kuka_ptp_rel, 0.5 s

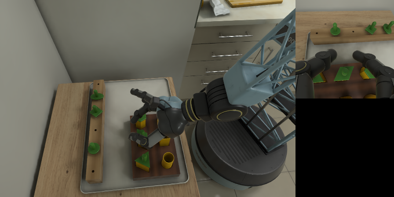R joints -27 45 -20 125 36 -34 94, 758 -16 172, 70 -36 -62, -43 -90 3, 31, tips 0 -28 176, 30 117 163, 0 26 178, -30 117 163. Torso joints 572. Camera 844 246 709, -25 -53 -81, -92 40 2

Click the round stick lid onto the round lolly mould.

PTP_REL {A1 17.03, A2 0.60, A3 7.70, A4 -6.13, A5 -35.38, A6 -0.56, A7 3.81}
GRIP(32.9)
SET_index({index_x 0.0, index_y 2.4, index_z -3.3})
SET_ring({ring_x 0.0, ring_y 1.0, ring_z -1.1})
